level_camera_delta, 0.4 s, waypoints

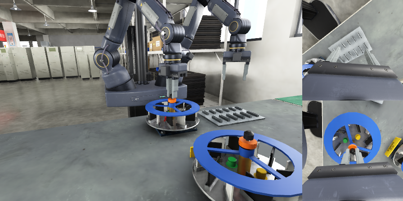R 78 160 632, 0 100 -1, 59 0 -81, 17. L 391 124 784, 0 100 0, 93 0 -38, 77. Base. Camera 296, -1 28 96, 100 3 0

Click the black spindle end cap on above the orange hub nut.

R501502500501501500483 L500500499500500500500 B500500500
